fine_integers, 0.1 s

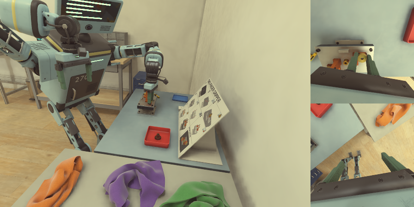R 408 -288 293, 0 0 -100, 0 -100 0, 110. L 537 98 100, 0 0 -100, 15 -99 0, 25. Base. Camera 988 -684 531, -42 79 -45, 87 50 7
40752,-28795,29293,-31407,-5,-39,11000,53714,9807,10025,31316,2344,-2,2490,0,0,0

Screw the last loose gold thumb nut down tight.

40743,-28800,29316,-31410,-7,-41,11000,53814,9792,10025,31062,-4625,-6,974,4,0,0
